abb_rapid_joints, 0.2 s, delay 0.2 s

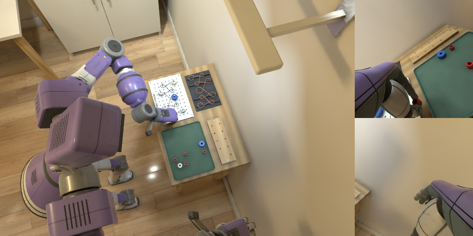R joints 21 117 20 111 102 -61 32, 473 -339 402, 0 0 -100, 100 0 0, 96, tips 15 -12 123, 21 106 124, 4 106 125, -13 107 122. L joints 84 54 -92 134 20 -81 88, 409 136 66, 1 0 -100, -100 -1 -1, 4, tips 15 -32 124, 16 -58 125, 7 -44 69, -10 -41 61. Torso joints 433. Base. Camera 333 -258 1298, 9 32 -94, 96 -27 0
T_ROB_R: MoveAbsJ [21.1,117.1,20.4,110.8,102.0,-60.8,32.1], vmax, fine, tool0;
T_ROB_R: g_MoveTo 96.0;
T_ROB_R: Set_thumb [14.9,-12.0,123.1];
T_ROB_R: Set_index [21.1,105.6,124.2];
T_ROB_R: Set_middle [3.9,106.3,125.3];
T_ROB_R: Set_ring [-12.5,106.7,121.6];
T_ROB_L: MoveAbsJ [83.9,54.1,-91.7,134.0,19.7,-80.7,88.0], vmax, fine, tool0;
T_ROB_L: g_MoveTo 3.7;
T_ROB_L: Set_thumb [15.0,-32.1,123.9];
T_ROB_L: Set_index [16.0,-57.7,125.1];
T_ROB_L: Set_middle [6.5,-44.0,69.3];
T_ROB_L: Set_ring [-9.8,-40.5,61.1];
Set_torso [433.3];
Set_base [0.0,0.0,0.0];

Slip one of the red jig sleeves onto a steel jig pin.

T_ROB_R: MoveAbsJ [21.2,117.2,20.4,110.8,102.0,-60.9,32.1], vmax, fine, tool0;
T_ROB_L: MoveAbsJ [85.0,71.9,-91.1,132.4,23.8,-63.1,79.3], vmax, fine, tool0;
T_ROB_L: g_MoveTo 0.0;
T_ROB_L: Set_thumb [15.9,-43.2,120.8];
T_ROB_L: Set_index [17.8,-46.8,121.3];
T_ROB_L: Set_middle [6.5,-44.1,65.0];
T_ROB_L: Set_ring [-9.8,-41.0,57.9];
